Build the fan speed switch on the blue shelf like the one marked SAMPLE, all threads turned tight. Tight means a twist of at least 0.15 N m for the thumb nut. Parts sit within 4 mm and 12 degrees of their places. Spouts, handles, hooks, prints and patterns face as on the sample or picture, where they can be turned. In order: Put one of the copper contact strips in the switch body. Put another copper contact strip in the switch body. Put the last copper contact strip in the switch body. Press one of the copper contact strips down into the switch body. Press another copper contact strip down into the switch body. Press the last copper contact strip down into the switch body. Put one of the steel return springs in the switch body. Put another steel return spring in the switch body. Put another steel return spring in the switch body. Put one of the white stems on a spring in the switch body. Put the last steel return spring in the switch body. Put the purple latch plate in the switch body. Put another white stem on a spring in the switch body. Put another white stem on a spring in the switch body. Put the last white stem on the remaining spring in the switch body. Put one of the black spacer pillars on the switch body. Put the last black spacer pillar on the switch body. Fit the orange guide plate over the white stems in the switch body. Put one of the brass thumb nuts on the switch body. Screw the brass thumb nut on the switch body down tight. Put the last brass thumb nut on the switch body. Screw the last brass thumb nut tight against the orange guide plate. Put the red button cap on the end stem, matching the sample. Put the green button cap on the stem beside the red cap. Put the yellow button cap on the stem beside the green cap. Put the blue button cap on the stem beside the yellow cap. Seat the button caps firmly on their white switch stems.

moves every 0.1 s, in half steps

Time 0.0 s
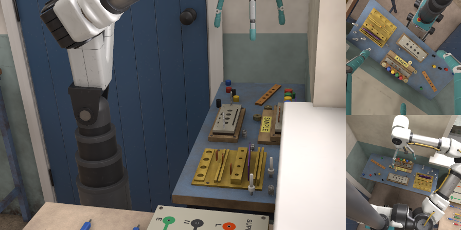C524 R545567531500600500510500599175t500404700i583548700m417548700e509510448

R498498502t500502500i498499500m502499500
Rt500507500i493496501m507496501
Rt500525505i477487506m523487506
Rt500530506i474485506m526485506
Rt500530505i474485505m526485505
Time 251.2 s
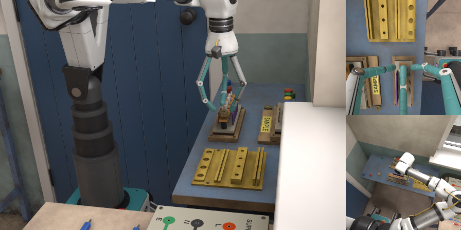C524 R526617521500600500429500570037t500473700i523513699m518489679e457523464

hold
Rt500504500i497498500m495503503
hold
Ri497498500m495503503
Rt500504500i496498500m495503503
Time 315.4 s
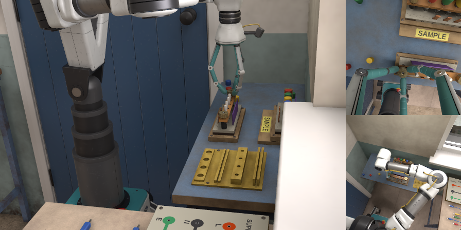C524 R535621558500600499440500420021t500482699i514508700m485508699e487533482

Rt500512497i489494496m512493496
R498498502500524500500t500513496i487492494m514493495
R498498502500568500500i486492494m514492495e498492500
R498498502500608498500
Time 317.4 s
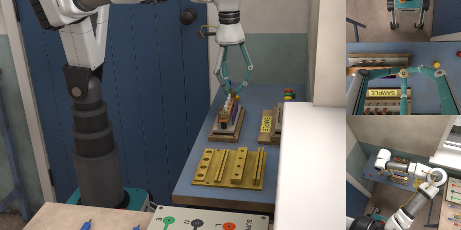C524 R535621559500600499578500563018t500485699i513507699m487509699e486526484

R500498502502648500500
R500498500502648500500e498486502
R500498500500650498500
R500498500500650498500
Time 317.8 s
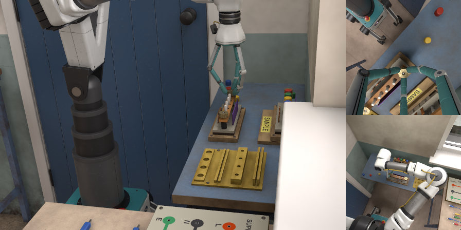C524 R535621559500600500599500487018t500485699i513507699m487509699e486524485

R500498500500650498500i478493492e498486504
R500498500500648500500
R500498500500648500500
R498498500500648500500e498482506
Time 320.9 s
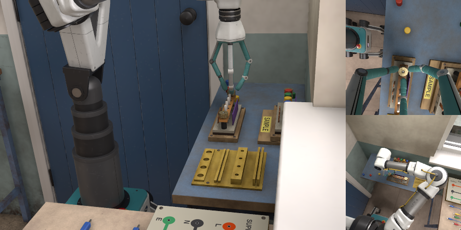C524 R535619558500600500579500439027t500481699i517510699m483510700e486522485

R498496502498358500500
R498498504498358500500
R498498504498358502500e502514494
R500500502498358502500
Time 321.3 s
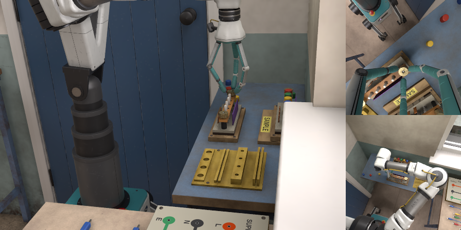C524 R535619558501600500599500512028t500480700i517510699m482510700e486524485

R498498502500358500500
R498498502500358500500e496516490
R498498502500358500500
R500498502498358500500
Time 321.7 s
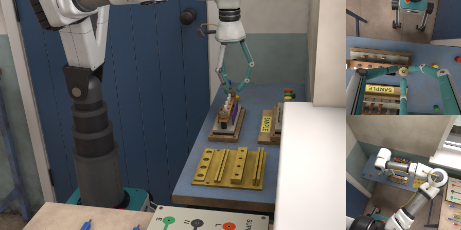C524 R535619558500600500555500584028t500480700i517510699m482510700e486526484

R498498502498358500500e500514496
R498498502498358500500
R498498502498358500500
R498498504498358500500e500514496
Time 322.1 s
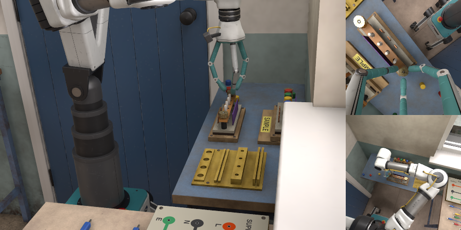C524 R535619558501600500481500598028t500480700i517510699m482510700e486529483

R500498502498358500500
R500496502498358500500e500510498
R498498502498358502500
R498498502500358502500
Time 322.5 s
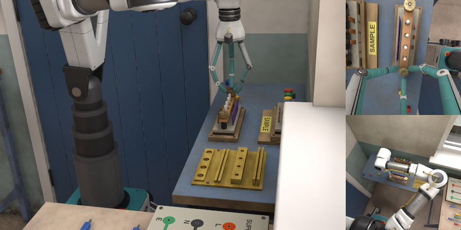C524 R535619558500600499417501556028t500480700i517510699m482510700e486530483

R498498502500358502500e498514494
R500498502500358500500
R500498502500358500500e498508496
R498498504500358500500
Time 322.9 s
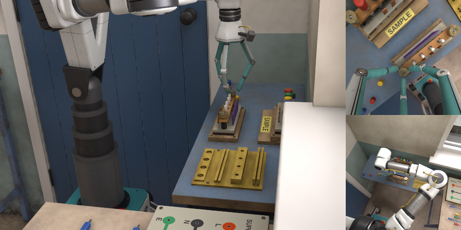C524 R535619558500600500400500492028t500480700i517510699m482510700e486532482

R498498502498358500500
R498502502498374500500e500510498
R498510502500402500500
R498512504500436500500
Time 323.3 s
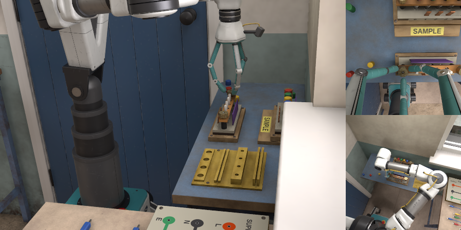C524 R535620558500600499433500426028t500480700i517510699m482510700e486534482

hold
R500504502
hold
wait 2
Rt500503500i499499501m503498500
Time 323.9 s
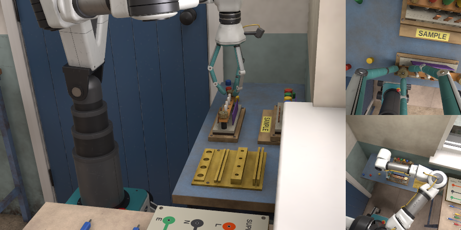C524 R535621558500600500440500420028t500480700i517510699m482510700e487535482

Rt500505500i497498501m505497500
Rt500505500
Rt500501500i495497500m501499500
Ri495497499
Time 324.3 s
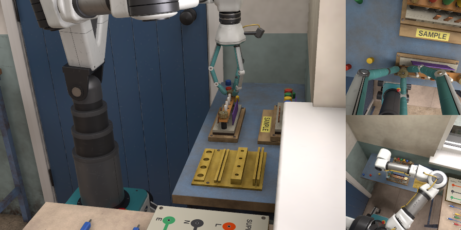C524 R535621558500600500440500420022t500482700i513508700m484509700e487535482

R498498502i495497499
Rt500507498i493496497m509495497
Rt500512496i489493495m515492494
R498498504500506500500t500514495i486492494m517490493
R498498502500544500500i485492494m516491494
R498496502500588500500i485491494e498492500
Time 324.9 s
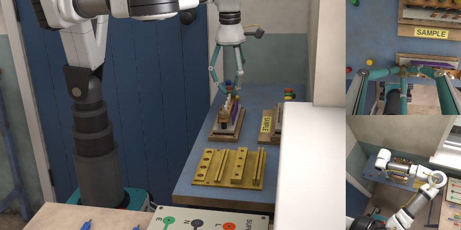C524 R535621558500600500431500427018t500484699i513508700m486508699e487535482

R498496502500624498500
R498496502500640498500
R498498502500646498500t500513496i484491493m516491494e498492500
R500498502500648500500t500514495i481490492m518489493
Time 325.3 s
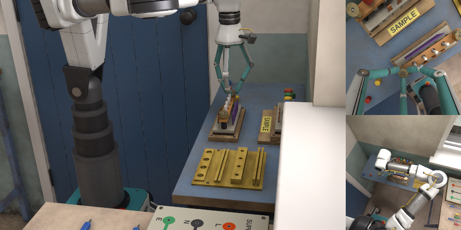C524 R535621558501600500400501493018t500484699i513508699m486508699e486534482

R500496502500648500500t500516495i480488491m520488492
R500496502500648500500t500517494i479487491m521488491e500492502
R498496502500648498500
R498496502500648498500e496490498
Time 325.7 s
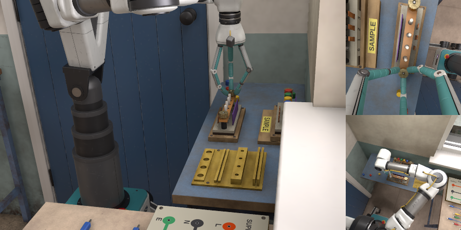C524 R535621558500600499420500560018t500485699i513508699m486508699e487532483

R498496502500648498500
R500496502502648500500e496492498
R500496502502648500500
R500496502500648500500e496488498
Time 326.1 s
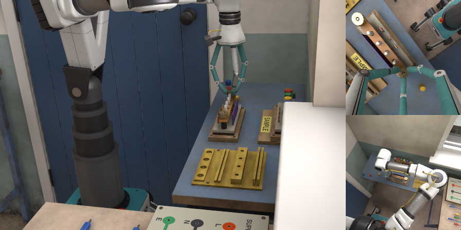C524 R535621558500600500498500600018t500485699i513508699m487508699e486531483

R498496502500650500500
R500496502500650500500e498486502
R500498502500648498500
R500496502500648498500
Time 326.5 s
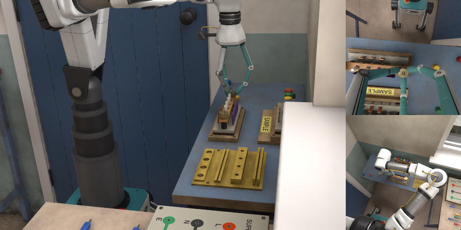C524 R535621558500600500564500577018t500485699i513507700m487508699e486529483

R498496502500648498500e498490502
R498496502500648500500
R498496502500648500500e498486502
R500498502500648500500t500516495i477488490
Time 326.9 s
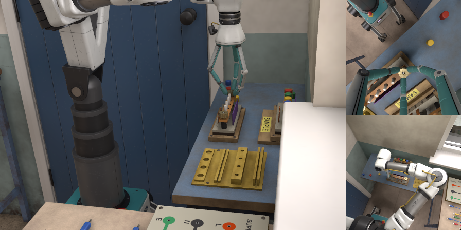C524 R535621558500600500600500497018t500485699i513507700m487508699e486527484

R500498502500648498500e498486502
R500496502500650498500
R498496502500650498500e498484502
R498498502500648500500
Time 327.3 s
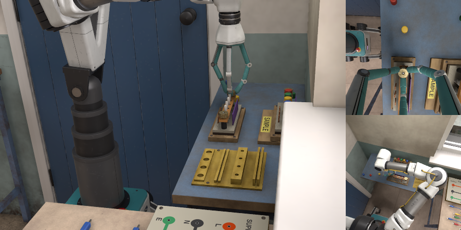C524 R535621558500600499567499425018t500484699i513507699m487507699e486525485

R498496502502648500500e498486504
R498496502502640500500
R498496502500604498500
hold
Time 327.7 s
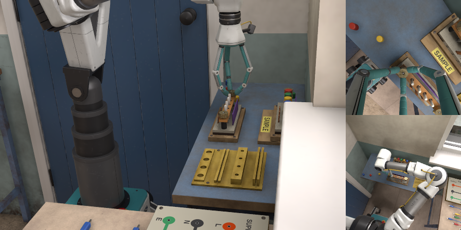C524 R535621558500600500504500400018t500485699i513508699m487507699e486523485

R498496502500526500500t500514496i481489492m518491493
Rt500511497i484491494m515493495
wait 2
Rt500509497i488493495m511494496
Rt500503499i496498499m504498499
Rt500499500i501500500m499500500
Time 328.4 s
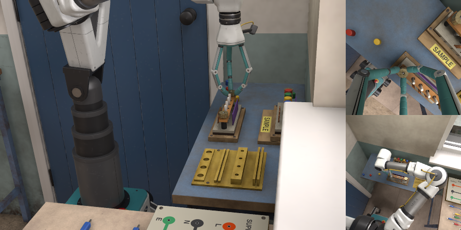C524 R535621558500600500497500400019t500484699i513507700m486508699e486523485

Rt500499500i501501500m499501500
R500498502t500498500i501501500m498501500
Rt500498500i502501500m498501500
Rt500497500
Rt500499500i503502500
Rm499501500
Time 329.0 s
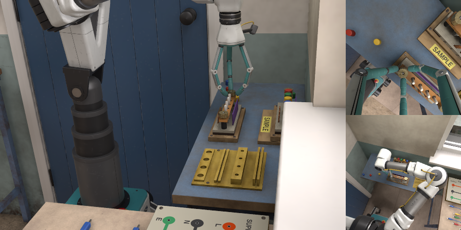C524 R535621558500600500497500400027t500480700i517510700m483510700e486523485

hold
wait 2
R498496502498498500500
R498490502498486500500
R498484502500468500500
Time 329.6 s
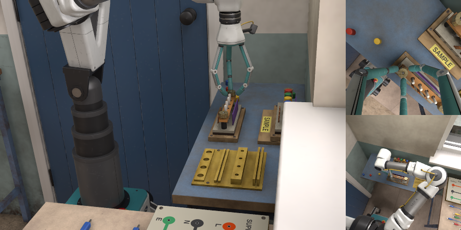C524 R535621558500600499500499400028t500480699i518511700m482510700e486522486

R498484502500434500500e496500496
R498490502500400500500e496504494
R498494502498376500500
R498498502500364500500
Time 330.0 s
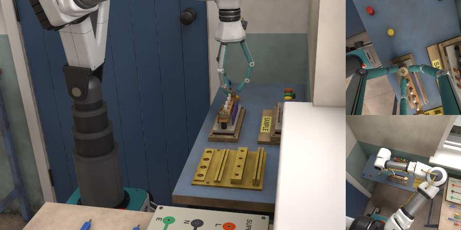C524 R535619558500600500542500409028t500480699i518511700m482510700e486522485

R500498502500360500500
R500498502500358500500e498516492
R498498502498358500500
R498496504498358500500
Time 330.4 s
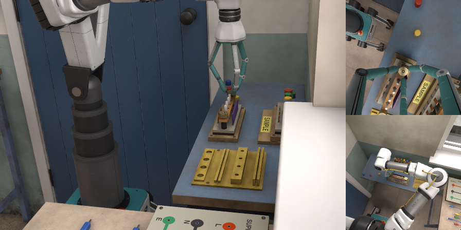C524 R535619558500600500596500473028t500480699i518511700m482510700e486525484

R498498504498358500500
R500498502500358500500e500516496
R498498502498358502500
R500498502498358500500
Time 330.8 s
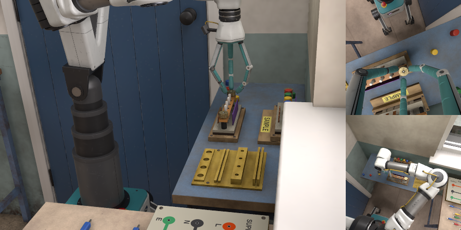C524 R535619558500600500587500549028t500480699i518511700m482510700e486527483

R498498504498358500500e500512496
R498498502500358500500
R498498502500358502500
R498498502498358502500e498510494
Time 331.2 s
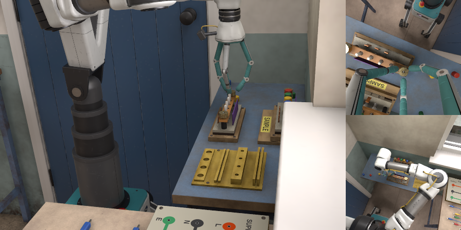C524 R535619558500600500528500596028t500480699i518511700m482510700e486530483

R500498502498358500500
R500498502498358500500
R498498502500358500500e498510496
R498498502500360500500
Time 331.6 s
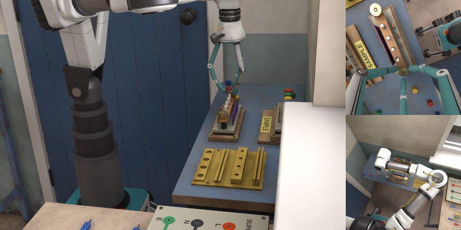C524 R535619558500600500462500592028t500480699i518511700m482510700e486531483

R498496502500360500500
R498496504498358500500
R500498502498358500500e500510498
R500500502498358500500
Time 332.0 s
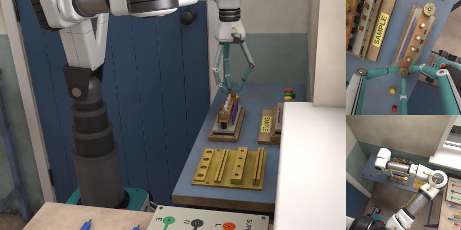C524 R535619558500600500405500531028t500480699i518511700m482510700e486533482

R500498502500358500500
R498498504500358500500e498510496
R498498502500358500500
R498498502498362500500
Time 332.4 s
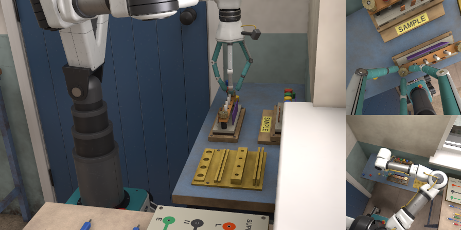C524 R535619558500600500411500455028t500480699i518511700m482510700e486534482

R498506502498388500500
R498512502498418500500e500510498
R498512504500452500500
hold
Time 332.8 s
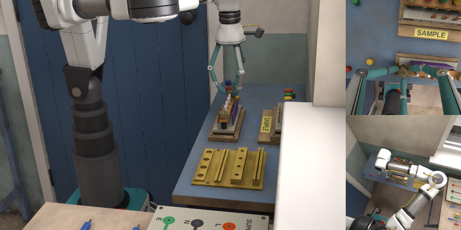C524 R535621558500600499437500422028t500480699i518511700m482510700e487536482

hold
hold
R500498502
hold
Rt500509500i491495500m508495500
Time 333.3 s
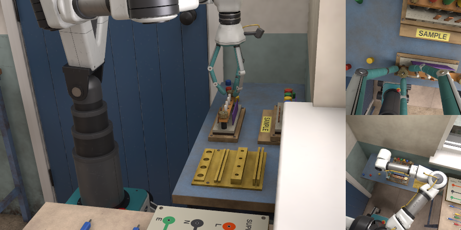C524 R535621558500600500440500420028t500480699i518510700m483510700e487536482

hold
R498498502
Rt500509499i493495498m510494498
Rt500513497i489493496m514490495
Rt500517496i486491494m517488493
Rt500519494i483489493m517487493
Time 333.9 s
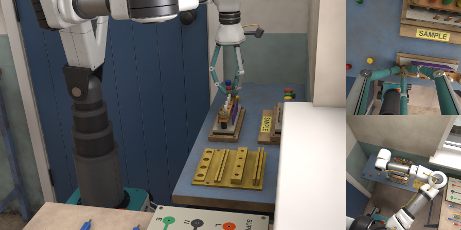C524 R535621559500600500440500420018t500485701i513508701m486509701e487536482

Rt500521493i482489493
Ri483488493m516486493
hold
hold
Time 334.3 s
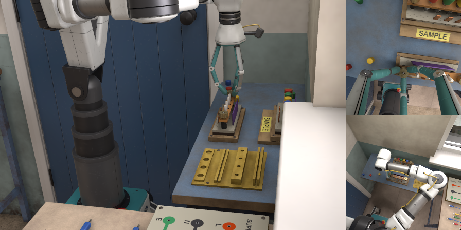C524 R535621559500600500440500420018t500486701i513508701m486509701e486536482

R498500502500542500500
R498500502500582500500
R498500502500616500500e498496498
R498500502500630500500
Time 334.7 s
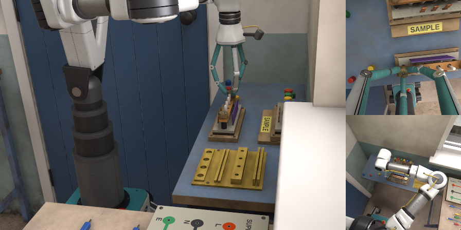C524 R535621559500600500417500444018t500486701i513508701m486508701e486536482

R498500502500634500500
R498500502500636500500e500492502
R498500502500636500500
R498498502500636500500
